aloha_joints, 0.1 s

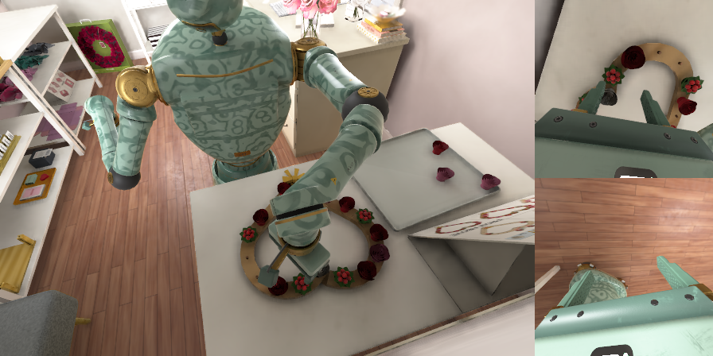R joints 38 27 141 126 89 139 30, -88 -486 698, -17 -6 -98, -93 -32 19, 110. L joints 113 10 -92 59 132 -112 24, 648 67 875, 0 1 -100, -88 -47 -1, 63. Torso joints 166. Base. Camera 833 1 1398, -63 8 -77, 20 98 -6
[1.970, 0.170, -1.605, 1.033, 2.296, -1.960, 0.422, 0.57, 0.669, 0.476, 2.464, 2.204, 1.551, 2.423, 0.522, 1.00, 0.166, 0.000, 0.000, 0.000]

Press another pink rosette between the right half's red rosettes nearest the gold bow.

[1.980, 0.362, -1.612, 1.262, 2.309, -1.966, 0.471, 0.57, 0.669, 0.476, 2.464, 2.205, 1.550, 2.424, 0.521, 1.00, 0.166, 0.000, 0.000, 0.000]
